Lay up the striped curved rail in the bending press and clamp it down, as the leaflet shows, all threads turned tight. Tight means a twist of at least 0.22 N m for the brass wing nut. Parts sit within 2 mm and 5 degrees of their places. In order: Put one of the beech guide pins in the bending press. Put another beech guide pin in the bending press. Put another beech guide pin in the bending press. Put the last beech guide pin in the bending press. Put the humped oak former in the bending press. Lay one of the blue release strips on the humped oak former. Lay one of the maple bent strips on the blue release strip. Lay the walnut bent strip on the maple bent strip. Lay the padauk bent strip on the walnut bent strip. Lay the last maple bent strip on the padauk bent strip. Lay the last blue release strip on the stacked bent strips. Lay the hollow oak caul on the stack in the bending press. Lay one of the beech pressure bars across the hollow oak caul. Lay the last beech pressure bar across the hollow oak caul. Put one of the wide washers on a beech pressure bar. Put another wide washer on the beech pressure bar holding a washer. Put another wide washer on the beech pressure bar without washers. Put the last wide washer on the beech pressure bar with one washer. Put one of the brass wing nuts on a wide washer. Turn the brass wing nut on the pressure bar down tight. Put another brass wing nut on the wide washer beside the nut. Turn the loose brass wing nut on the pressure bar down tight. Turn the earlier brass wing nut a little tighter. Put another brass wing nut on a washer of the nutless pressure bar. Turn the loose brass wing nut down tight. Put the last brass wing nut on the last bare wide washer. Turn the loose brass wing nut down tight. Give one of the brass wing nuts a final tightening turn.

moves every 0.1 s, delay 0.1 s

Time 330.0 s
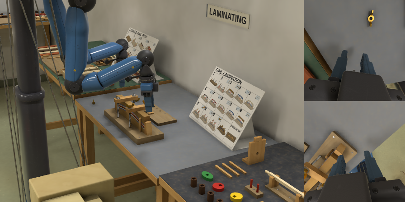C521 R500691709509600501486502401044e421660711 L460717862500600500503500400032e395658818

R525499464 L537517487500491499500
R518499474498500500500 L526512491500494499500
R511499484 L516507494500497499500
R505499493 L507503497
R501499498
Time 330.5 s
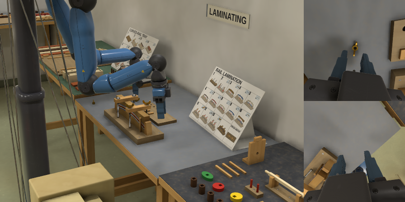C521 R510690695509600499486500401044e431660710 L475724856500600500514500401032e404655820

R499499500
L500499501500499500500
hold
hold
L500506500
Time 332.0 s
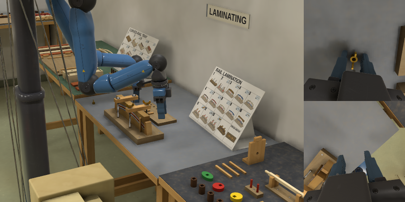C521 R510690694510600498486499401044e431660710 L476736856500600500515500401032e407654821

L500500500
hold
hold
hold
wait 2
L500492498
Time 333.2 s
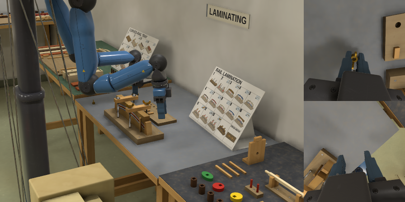C521 R510690694510600498486499401044e431660710 L474725849501600500512500401015e402656817

L488473455500504501500
L489472455499504500500
L489472456499504500500
L489473456499505501500
L489474455499505501500
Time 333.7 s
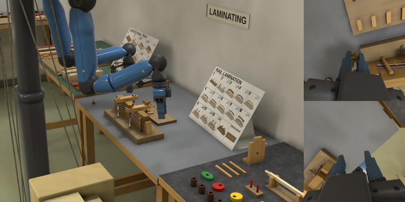C521 R510690694510600498486499401044e431660710 L467710824501600500505500400015e390659809

L488475453499504500500
L488479452500504500500
L488483451500505501500
L488485452499505500500
L489487456499504499500
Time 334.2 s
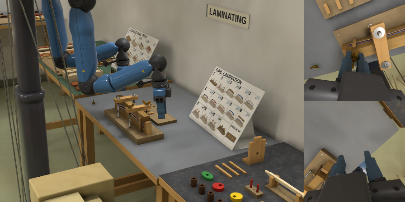C521 R510690694510600498486499401044e431660710 L460698798501600501496501400015e384660805

L492491465498503497500
L495496474498503497500
L495500480499502499500
L496502484500502502500
L497507488500501503500
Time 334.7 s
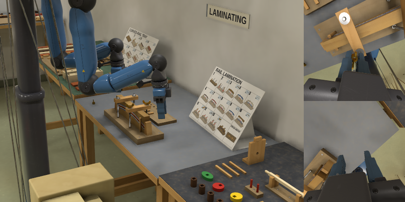C521 R510690694510600498486499401044e431660710 L456695782504600499490500400015e381660804

L498510492500501503500
L498507496
hold
hold
hold
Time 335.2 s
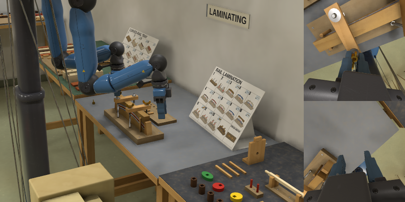C521 R510690694510600498486499401044e431660710 L456698779500600499489499401015e382660804

hold
L500503500
L501506500
L500506500
L500505500
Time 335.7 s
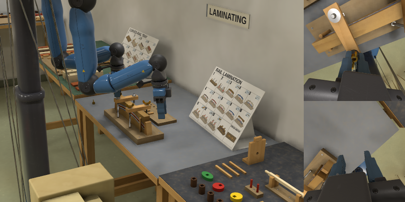C521 R510690694510600498486499401044e431660710 L456700779500600499489499401015e382660804

L500503500
L500501500500503500500
L500501500500519500500
L500501500500537500500
L500501500500544500500
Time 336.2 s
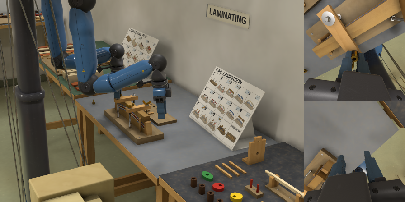C521 R510690694510599498486499401044e431660710 L456701779500600500469500405015e382660804

L500501500500545500500
L500501500500546500500
L500501500500543500500
L500501500500526499500
L500501500500509499500
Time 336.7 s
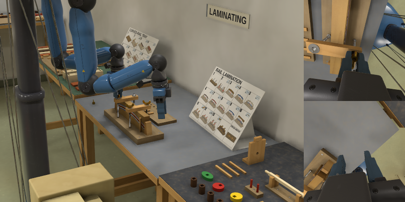C521 R510690694510600498486499401044e431660710 L456701779500600500410500456015e382660804

hold
hold
L500501500500500500521
hold
hold
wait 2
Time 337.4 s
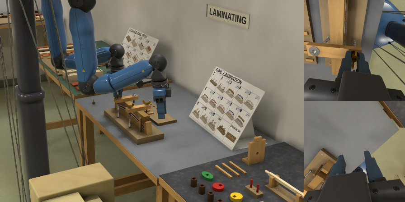C521 R510690694510600498486499401044e431660710 L456701779500600500409500459023e382660804

hold
L500498500
L500494500
L500490502
L500493513500499500500
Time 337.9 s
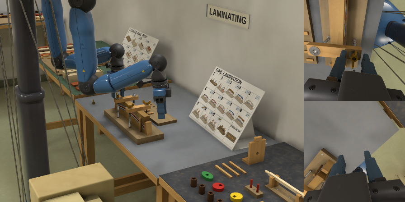C521 R510690694510600498486499401044e431660710 L456700779500600500409500459036e382660804

L502498524500497500500
L509500522500497500500
L516500513501497500500
L520500499501496500500
L521500485500496500500
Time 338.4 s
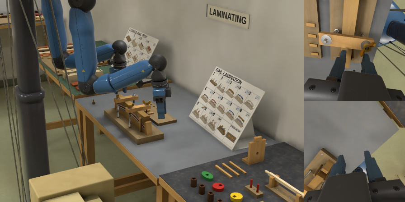C521 R510690694510599498486499401044e431660710 L459698788500600500410500456036e384660804

L516500476500496500500
L509499473500496499500
L496500478500497499500
L484500487500497500500
L477500501500496500500
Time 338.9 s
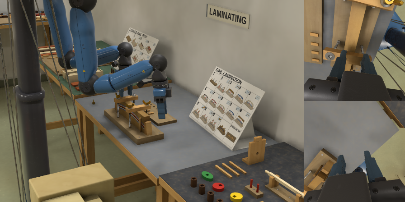C521 R510690694510600498486499401044e431660710 L465698777500600500414500449035e391659801

L477500514499496500500
L481500523499497500500
L488501527500497501500
L501501524501497501500
L514500516501496500500
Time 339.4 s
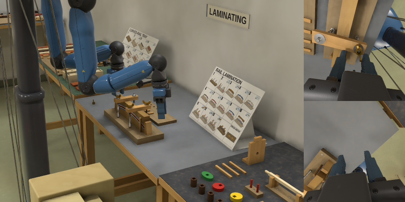C521 R510690694510599498486500401044e431660710 L455698784500600499417500444036e380660805

L521500502501496500500
L523500488500497500500
L519500479500497500500
L513499475500496499500
L499500478500496500500
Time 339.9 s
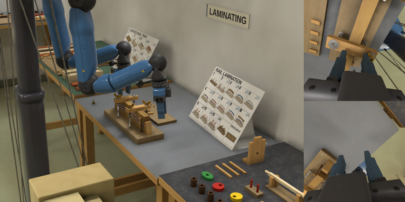C521 R510690694510599498486499401044e431660710 L464699784500600500421500439036e389660802

L486500485500496500500
L478500498499497500500
L475500510499497500500
L478500520500496500500
L484500525500496501500
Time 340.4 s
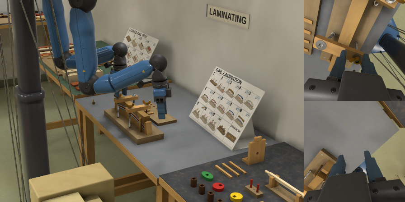C521 R510690694510600498486500401044e431660710 L458699779500600500426500433036e384660803

L498500523500497501500
L511501517500497500500
L520501505501496500500
L525500493501496500500
L523499483500497500500
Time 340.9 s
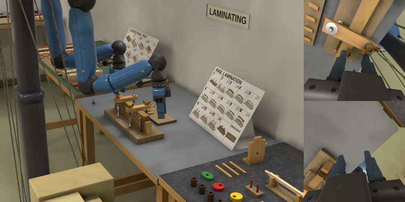C521 R510690694510599498486499401044e431660710 L458699788500600500431499428036e383660804

L518499477500496499500
L503500478500496499500
L489500483500497499500
L479500494500497500500
L474500506499496500500
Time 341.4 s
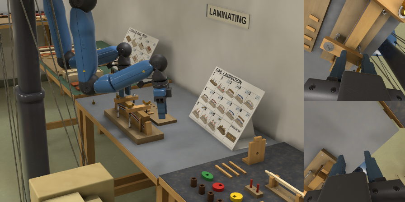C521 R511690694510600498486499401044e431660710 L463699779500600500435500424035e389660802

L475500516499496500500
L480500522500497500500
L494500522500497500500
L507501519500496501500
L519501508501496500500
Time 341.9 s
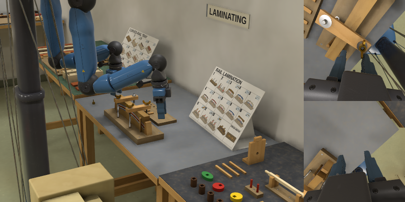C521 R510690694510599498486500401044e431660710 L454699787500600499441500419036e379660805

L526500496501497500500
L525500487500497500500
L522499481500496499500
L507499479500496500500
L492499481500496499500
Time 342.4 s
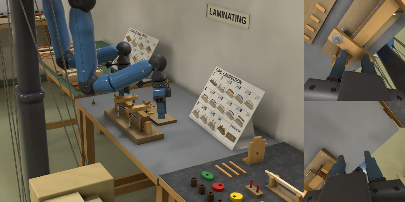C521 R510690694510600498486499401044e431660710 L465699783499600500447500415036e390659802

L480500491500496499500
L474500500500497500500
L482500503
hold
L499500501
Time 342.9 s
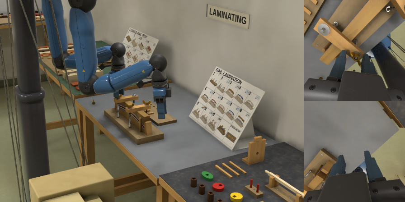C521 R510690694510600498486500401044e431660710 L457699780500600500451501413036e383660804

hold
L500499500500500500496
L499492501
L499486501499500499500
L500488501499500497500
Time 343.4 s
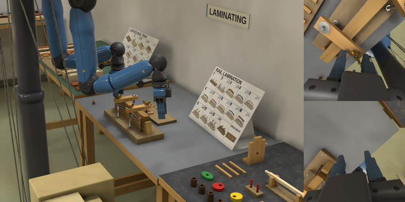C521 R510690694510600498486499401044e431660710 L456698780500600500451500413032e383660804

L500492501499500496500
L500493502499501496500
L499493503499502497500
L496494507500503498500
L493496511500504499500
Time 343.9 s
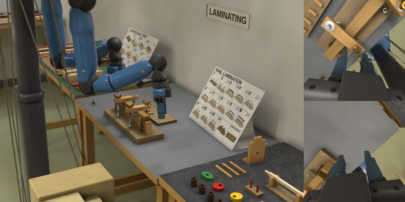C521 R510690694510600498486499401044e431660710 L456693781506600498450501413032e380660805

L490500515500506500500
L488503518501507500500
L487506519502507502500
L487509519502507503500
L486512521501508504500
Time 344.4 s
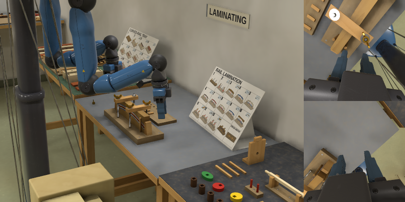C521 R510690694510600498486499401044e431660710 L451693790506600498440502420032e373660806

L483514525501509505500
L479518532501512503500
L475521537501514501500
L473522540501515500500
L474523541501515499500
